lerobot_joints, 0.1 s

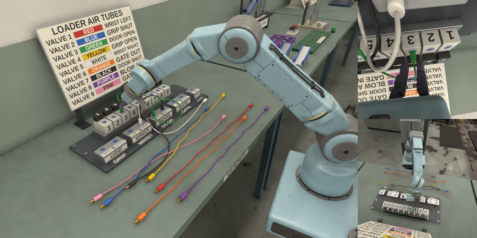R joints -16 43 -11 81 -1 19 2, 770 107 958, 64 1 -77, -2 100 0, 19. Torso joints 469. Base. Camera 160 735 1472, 42 -71 -57, -87 -49 -3
{"j1.pos": -16.5, "j2.pos": 43.3, "j3.pos": -10.9, "j4.pos": 80.8, "j5.pos": -1.5, "j6.pos": 19.4, "j7.pos": 1.9, "grip.pos": 26, "t1.pos": 469.5, "forward.pos": 0.0, "left.pos": 0.0, "turn_left.pos": 0.0}

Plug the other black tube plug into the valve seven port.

{"j1.pos": -18.0, "j2.pos": 40.1, "j3.pos": -13.0, "j4.pos": 78.9, "j5.pos": -3.4, "j6.pos": 27.4, "j7.pos": 1.4, "grip.pos": 26, "t1.pos": 469.5, "forward.pos": 0.0, "left.pos": -0.1, "turn_left.pos": 0.0}
